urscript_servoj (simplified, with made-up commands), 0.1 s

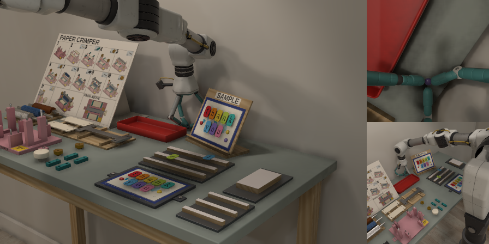R joints 76 19 -102 28 -83 64 -164, 740 -223 -19, 10 -1 -99, 99 -11 10, 13, tips 0 -13 168, 11 6 167, -11 6 167. Torso joints 455. Base. Camera -604 -1069 510, 80 52 -29, 54 -84 0
servoj([1.3198, 0.3360, -1.7823, 0.4824, -1.4527, 1.1192, -2.8692])
rq_move(237)
set_thumb([0.000, -0.013, 0.168])
set_index([0.011, 0.006, 0.167])
set_middle([-0.011, 0.006, 0.167])
set_torso([0.455])
set_base([0.000, 0.000, 0.0000])

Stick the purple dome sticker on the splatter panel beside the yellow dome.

servoj([1.3182, 0.3337, -1.7824, 0.4807, -1.4520, 1.1210, -2.8678])
rq_move(247)
set_thumb([0.000, -0.009, 0.166])
set_index([0.007, 0.004, 0.165])
set_middle([-0.008, 0.005, 0.165])
